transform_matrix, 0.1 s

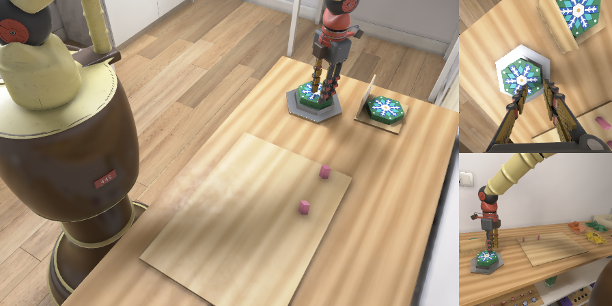R 424 603 84, 0 0 -100, 96 -27 0, 37. Camera 855 -209 773, -47 48 -74, 71 70 1
matrix: 0.271 0.963 -0.004 0.424 0.963 -0.271 0.001 0.603 0.000 -0.005 -1.000 0.084; gripper: 0.037

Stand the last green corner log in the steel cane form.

matrix: 0.271 0.963 -0.005 0.420 0.963 -0.271 0.000 0.597 -0.001 -0.005 -1.000 0.118; gripper: 0.077
